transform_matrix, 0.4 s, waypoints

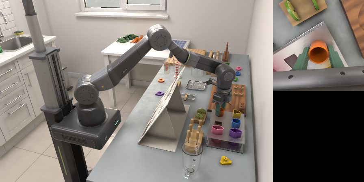R 695 252 934, 0 1 -100, 43 90 0, 42. Base. Camera 695 -865 1685, -34 80 -50, 93 36 -6
matrix: -0.902 0.432 -0.001 0.695 0.432 0.902 0.006 0.252 0.004 0.005 -1.000 0.934; gripper: 0.042
base: 0.000 0.000 0.000

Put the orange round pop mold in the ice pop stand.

matrix: -0.902 0.432 -0.002 0.694 0.432 0.902 0.000 0.252 0.002 -0.001 -1.000 0.934; gripper: 0.056
base: 0.001 0.001 -0.001
